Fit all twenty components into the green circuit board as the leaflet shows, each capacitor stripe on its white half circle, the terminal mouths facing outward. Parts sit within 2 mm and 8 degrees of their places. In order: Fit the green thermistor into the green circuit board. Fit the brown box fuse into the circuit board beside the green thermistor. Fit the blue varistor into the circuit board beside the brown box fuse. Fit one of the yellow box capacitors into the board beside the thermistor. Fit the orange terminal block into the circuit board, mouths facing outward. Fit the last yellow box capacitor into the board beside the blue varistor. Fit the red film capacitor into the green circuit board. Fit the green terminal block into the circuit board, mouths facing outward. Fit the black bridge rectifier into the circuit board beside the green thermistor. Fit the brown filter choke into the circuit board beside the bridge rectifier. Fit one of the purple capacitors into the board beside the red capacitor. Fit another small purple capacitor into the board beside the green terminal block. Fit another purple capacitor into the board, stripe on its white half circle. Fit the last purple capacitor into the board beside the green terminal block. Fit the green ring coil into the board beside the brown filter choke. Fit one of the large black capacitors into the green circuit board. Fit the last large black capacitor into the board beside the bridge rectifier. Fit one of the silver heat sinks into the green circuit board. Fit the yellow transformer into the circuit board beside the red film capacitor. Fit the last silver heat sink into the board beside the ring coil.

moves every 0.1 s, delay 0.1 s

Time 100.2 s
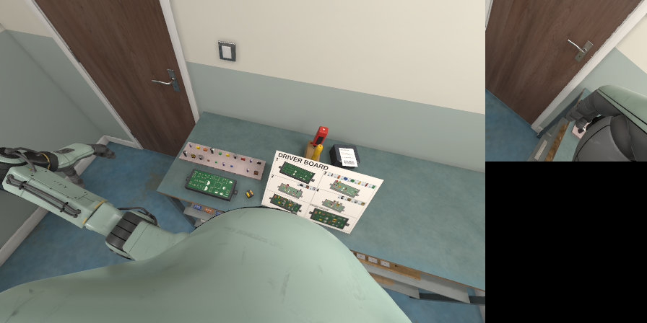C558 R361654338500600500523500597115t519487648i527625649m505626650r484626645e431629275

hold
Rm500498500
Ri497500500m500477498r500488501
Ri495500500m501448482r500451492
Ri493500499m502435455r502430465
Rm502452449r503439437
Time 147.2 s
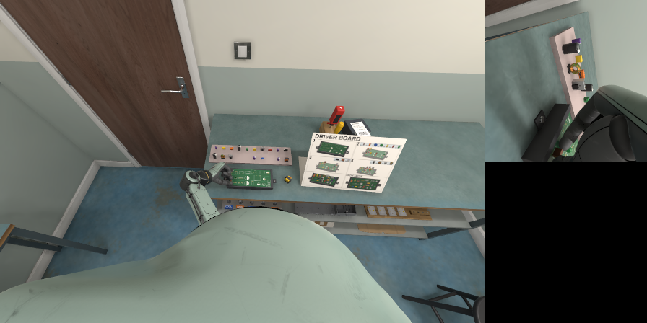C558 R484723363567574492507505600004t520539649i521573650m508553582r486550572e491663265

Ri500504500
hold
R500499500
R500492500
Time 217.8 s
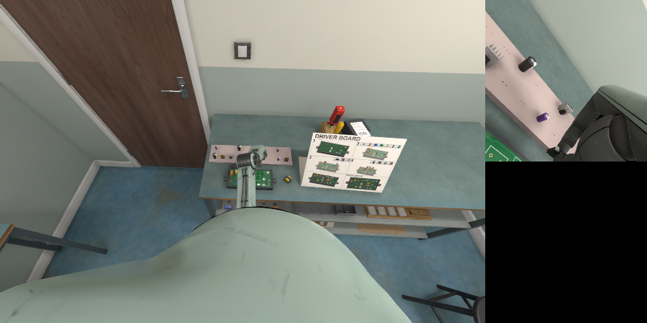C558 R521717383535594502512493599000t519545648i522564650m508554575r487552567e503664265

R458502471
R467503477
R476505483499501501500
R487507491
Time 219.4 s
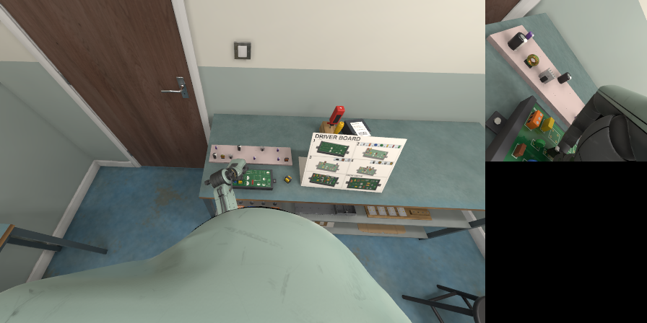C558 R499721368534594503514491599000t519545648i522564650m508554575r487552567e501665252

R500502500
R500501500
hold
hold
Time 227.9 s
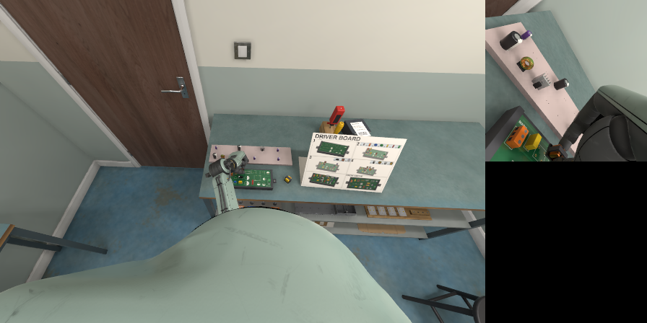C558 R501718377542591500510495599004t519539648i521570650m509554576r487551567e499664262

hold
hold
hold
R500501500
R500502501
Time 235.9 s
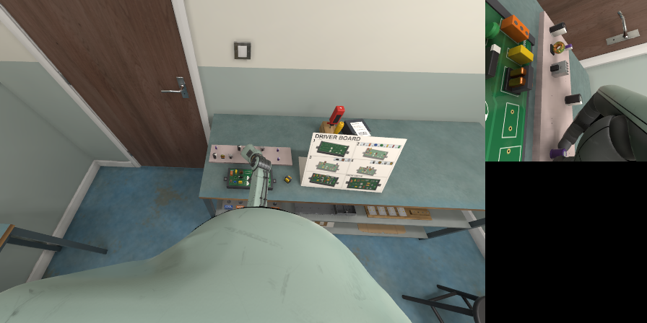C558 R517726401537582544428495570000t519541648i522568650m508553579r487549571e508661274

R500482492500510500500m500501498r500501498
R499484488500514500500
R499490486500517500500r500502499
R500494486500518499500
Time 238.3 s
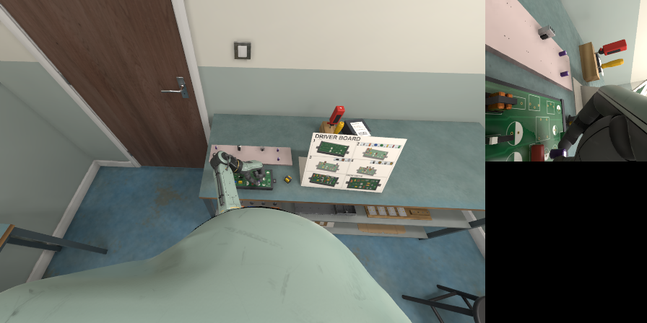C558 R521720359541582461575494566001t519541648i522568650m508554576r487552568e496660276

R500500500
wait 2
R500502500501499500500
R500503500
R500503499
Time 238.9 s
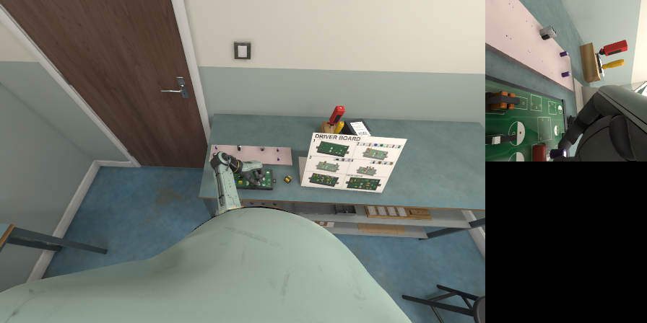C558 R521720359541583461575494566001t519541648i522568650m508554576r487552568e496660276

R500502500
R500502500
hold
Rt502507499
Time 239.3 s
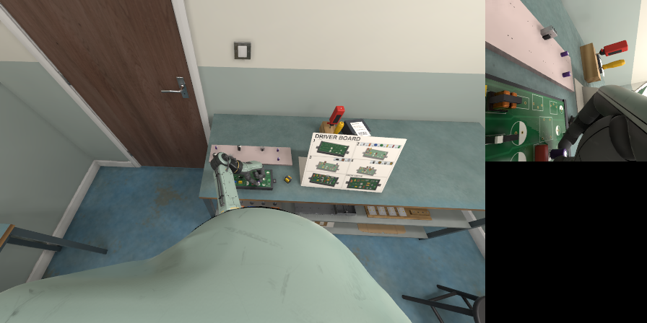C558 R521721360541583462574494566000t519542648i522569650m508554576r487552568e496661276

hold
R500500499
R500499499
R501498500t502508498
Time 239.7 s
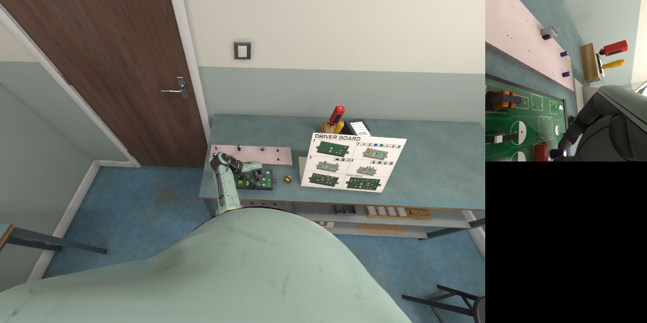C558 R521721359541583462574494566001t519541648i522568650m508554576r487552568e496661275

R501498500500499500500
R500499500
Rt502507498i501493498
Rt502504499i501496499m500500501r500499501
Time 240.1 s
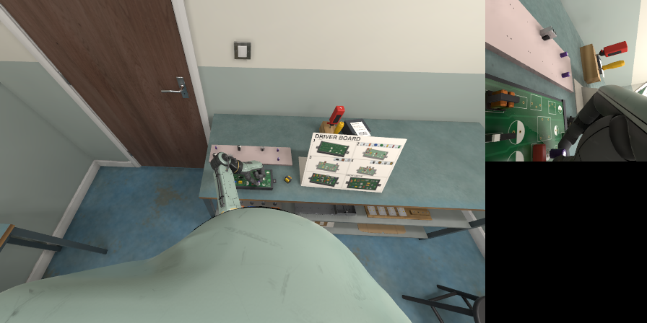C558 R521720359542583462574494567001t520541649i522568650m508554576r487552568e496661275

Rt501503499i500497499m500499503r500498502
Rm500499504r500498503
R500500500499500500500r500499503
R501500501498500501500m500500502r500500503
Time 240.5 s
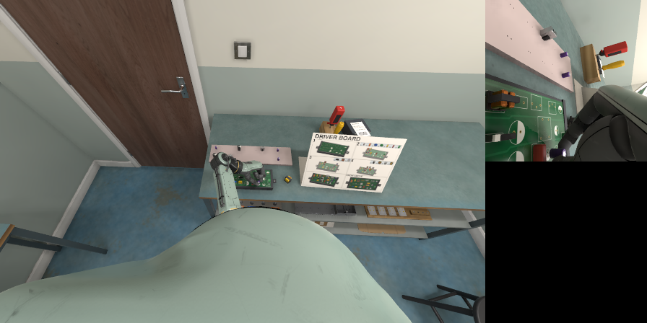C558 R521720359542583462574494567001t520541649i521569650m508553579r487550569e496661275

hold
hold
hold
hold
R500501500
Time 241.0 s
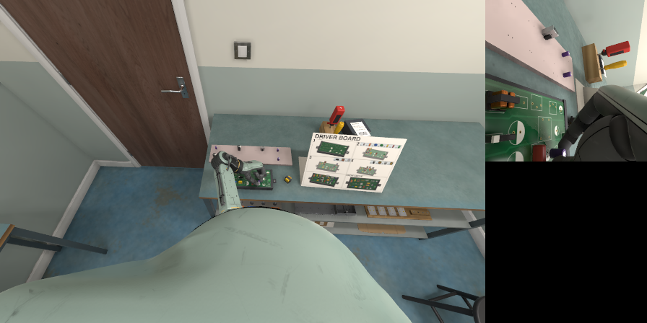C558 R521720360541582460574495567001t520541648i522569650m508553581r487550572e496660276

R500503500
R500503500
hold
Rt501504499i501495499m500500501
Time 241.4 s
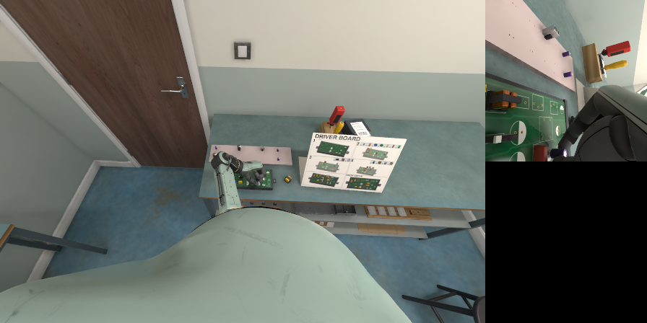C558 R521721360541582461574495567001t520541648i521569650m508553581r487550572e496660276

Rt501505499i501494499m499500500r500500499
Rt501506498i501493498m500500498r500500498
R500500499t501507498i501492498m500500497r500501497
R500498499t501508497i501491497m500500497r500501497
R500498500m500501497
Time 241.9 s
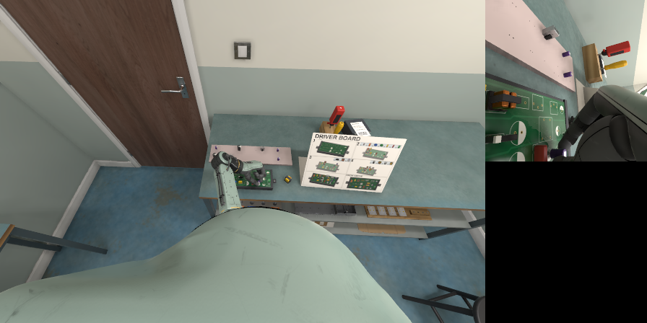C558 R521721360541582461574495567001t520541648i522569650m508553579r487551570e496660276

R500498500500501500500t501508498r500500498
hold
hold
hold
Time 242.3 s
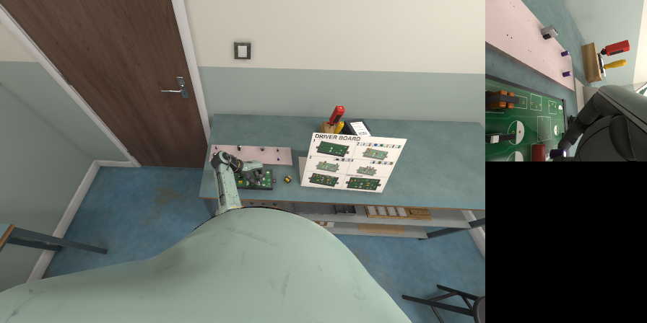C558 R521720359541582460574495567001t520541648i522568650m508554576r487551568e496660276

R499500500501500499500
R499500499503500498500
R499500499503500498500
R500500500501500499500
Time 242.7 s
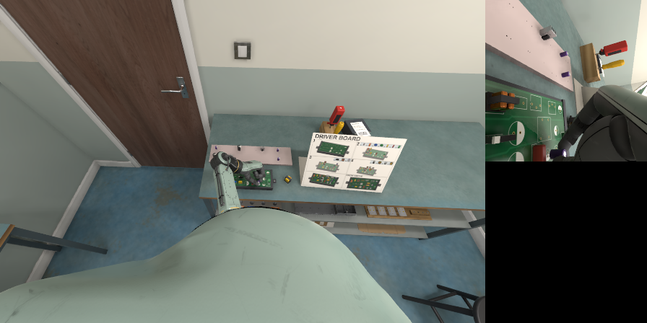C558 R521720359541582461575494566001t520541648i522568650m508554576r487551568e496661275

R500501500
hold
R500502500
R500503500
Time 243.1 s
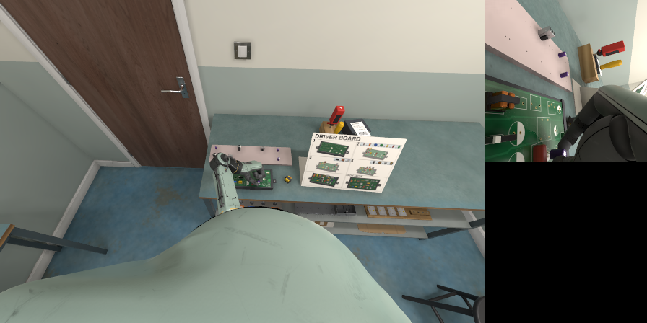C558 R521720359542582463574492566001t520541648i522568650m508554576r487551568e496661275

R500502500
hold
hold
R500499500
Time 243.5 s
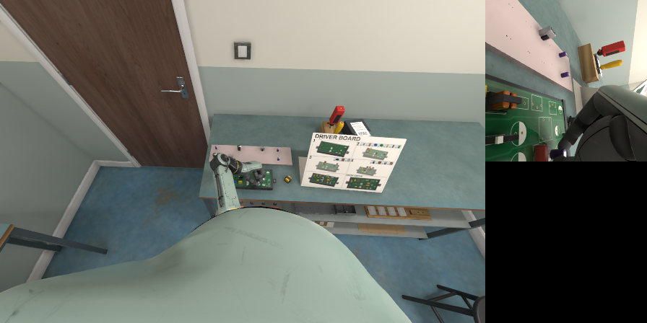C558 R521721360542582463574492566001t519541648i522568650m508554576r487551568e496661275

R500498500
R500498500
R500498499
R500499500500501500500
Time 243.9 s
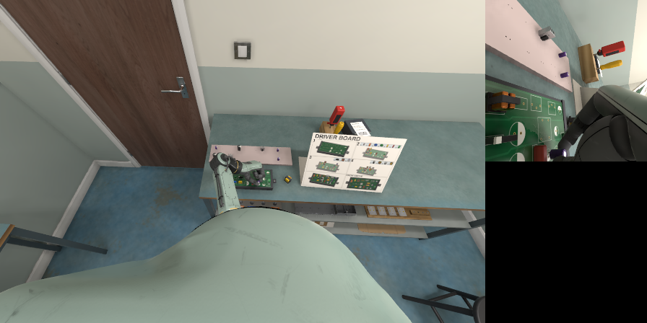C558 R521720359542582463574492566001t520541648i522568650m508554576r487551568e496661275

hold
hold
hold
R501500500
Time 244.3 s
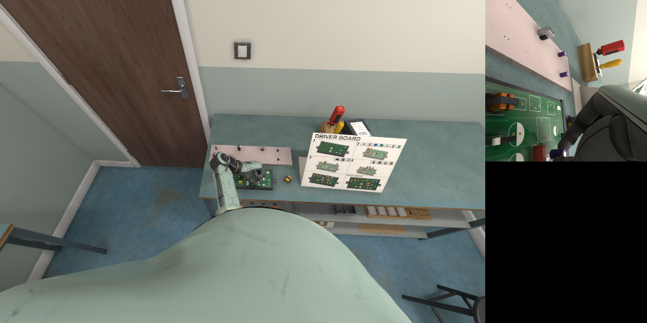C558 R521720359542582462575492566001t520541648i522568650m508554576r487551568e496661275

hold
hold
R500501500
hold
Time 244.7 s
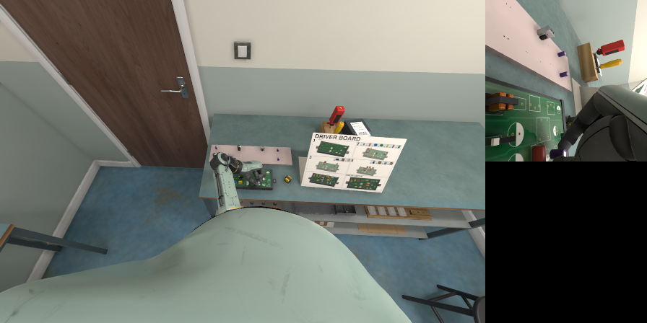C558 R521720360542582462575492566001t520541648i522568650m508554576r487551568e496661275

hold
R500502500
R500503500
hold
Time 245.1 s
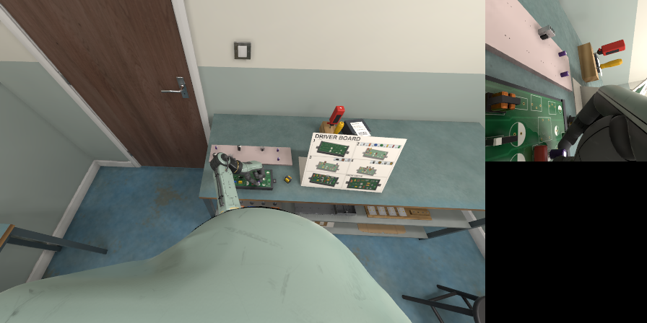C558 R521721359542582462575492566001t520541648i522568650m508554576r487551568e496661275

hold
hold
R500502500
R500503500
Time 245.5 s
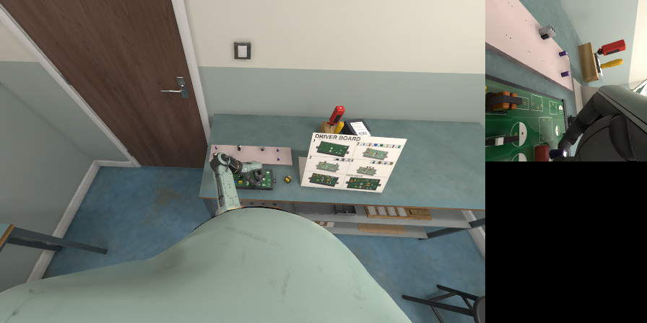C558 R521721359542582462575492566001t520541648i522568650m508554576r487551568e496660276

R500502500
hold
hold
Rt501505499i501496499
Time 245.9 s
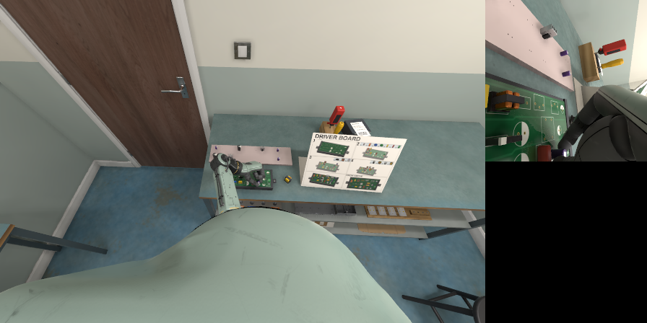C558 R521722360542582462575492566001t519541648i522568650m508554576r487551568e496660276

Rt500499500i500499500
Ri500501500
Rt500499500
Rt500499500i500501500
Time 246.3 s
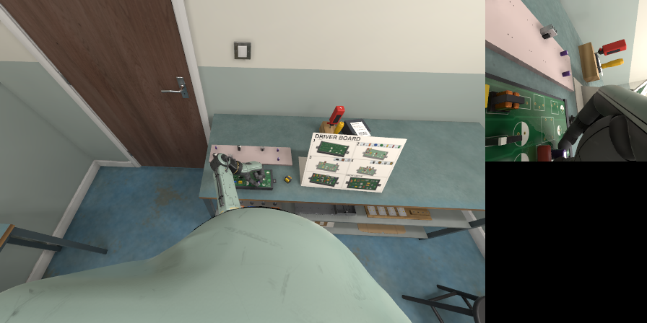C558 R521722359542582462575492566003t519539648i522569650m508554576r487551568e496660276

Ri500501500
Rt500497500i499503500
hold
Rt500499500i499503500m500500502r500499502
Ri500503500m500498505r500499506
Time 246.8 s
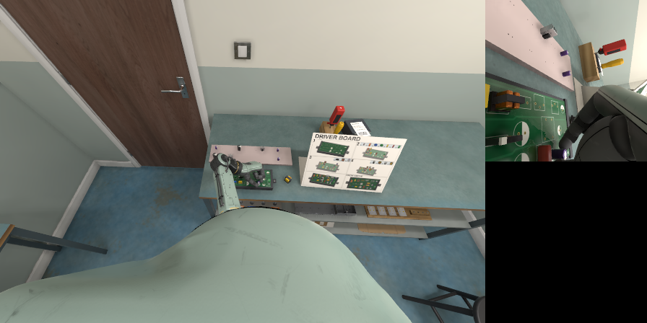C558 R521722359542582462575492566007t519537648i521572650m508554576r487551568e496660276

Rm500497507r500499506
Rm500500506r500499507
R500496501499499501500m500501505r500499506
R499488501499498501500m500501505r500499505
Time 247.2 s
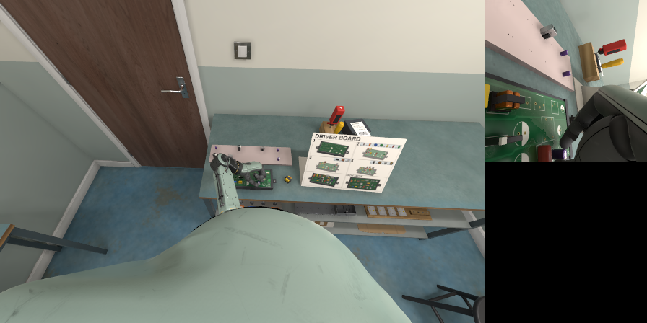C558 R521722359542582462575492566007t519537648i521575650m508552584r487549575e496660276

R493484506500494500500m500500503r500499503
R484487513500487499500m500500503
R477492519500480500500r500500501
R473497523500475500500m500500502
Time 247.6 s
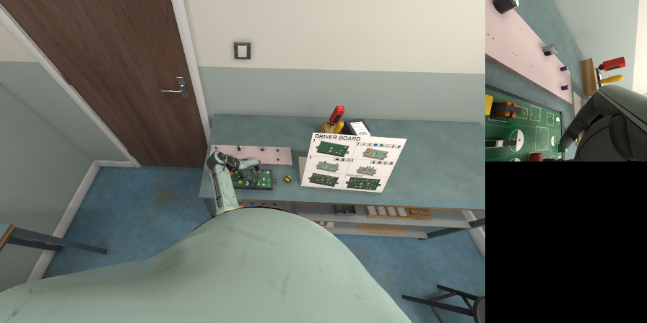C558 R517716364547582468564493576007t519537648i521575650m508553588r487548579e495661274

R471499525500473500500
R471500525500473500500
R472500526500473500500
R472500526500473501500
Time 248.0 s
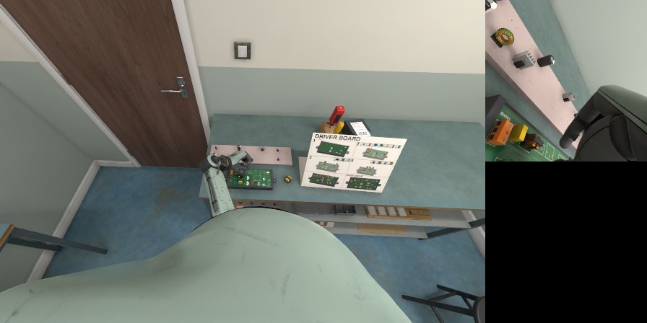C558 R504715376557582489529493596007t519537648i521575650m508553589r487549580e494662271

R471500525500473501500
R472501525501473501500
R473501525501472501500
R473501525500472501500
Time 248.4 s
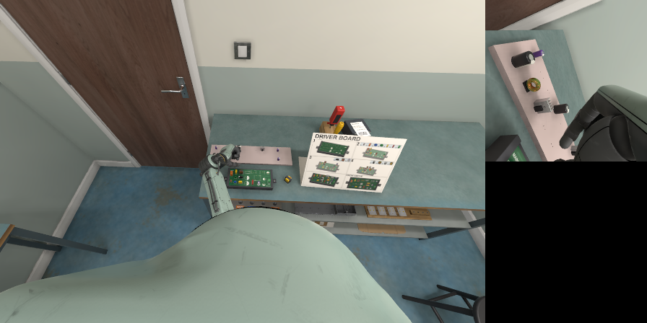C558 R492715388556582512488494599007t519537648i521575650m508553589r487549580e494662271

R473500526500473501500
R474500526500474501500
R476500525500474501500
R478500523501476501500
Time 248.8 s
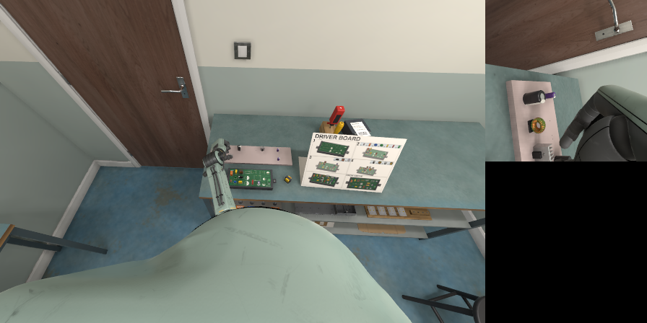C558 R479716401548582532450495586007t519537648i521575650m508553589r487549580e494661275

R480500522501478501500
R481500520500479501500
R481500520500480501500
R482501520500480501500
